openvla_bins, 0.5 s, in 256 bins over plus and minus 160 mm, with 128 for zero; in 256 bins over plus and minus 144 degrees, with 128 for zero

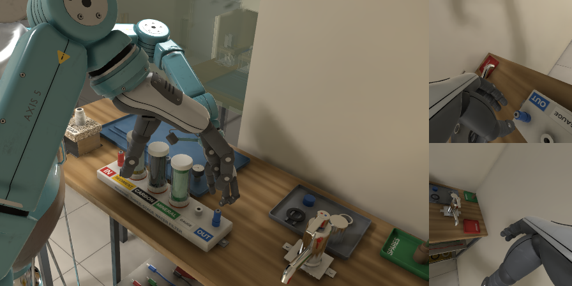R -51 37 502, -10 84 53, 99 7 7, 96, tips 15 -12 123, 21 106 124, 4 106 125. L 10 132 1003, -6 79 61, -64 -50 58, 29, tips 15 -24 124, 23 -68 125, 5 -69 125. Base. Camera 771, 10 -84 -53

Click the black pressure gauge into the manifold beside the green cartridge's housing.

128 128 128 128 128 128 255 128 128 128 128 128 128 128 128 128 117 50 153 124 146 141 163 128 135 128 129 121 128 129 121 128 128 128 128
